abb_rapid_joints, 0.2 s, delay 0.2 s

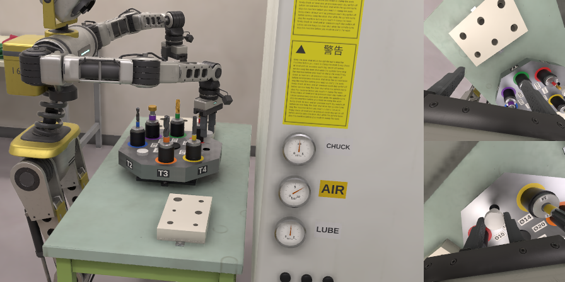R joints 90 -4 -101 56 -84 81 -95, 508 52 149, 0 0 -100, -44 -90 0, 36. L joints 104 77 -91 122 -80 99 -91, 346 316 266, 0 0 -100, 68 -73 0, 110. Torso joints 469. Base. Camera 668 -1637 767, -8 93 -36, 99 10 5
T_ROB_R: MoveAbsJ [90.0,-3.8,-100.7,55.9,-83.9,81.1,-94.6], vmax, fine, tool0;
T_ROB_R: g_MoveTo 35.9;
T_ROB_L: MoveAbsJ [104.3,76.7,-90.7,122.2,-80.2,99.4,-90.9], vmax, fine, tool0;
T_ROB_L: g_MoveTo 109.9;
Set_torso [469.4];
Set_base [0.0,0.0,0.0];

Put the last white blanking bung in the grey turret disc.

T_ROB_R: MoveAbsJ [89.2,-3.8,-101.1,55.9,-84.4,80.3,-94.6], vmax, fine, tool0;
T_ROB_R: g_MoveTo 0.0;
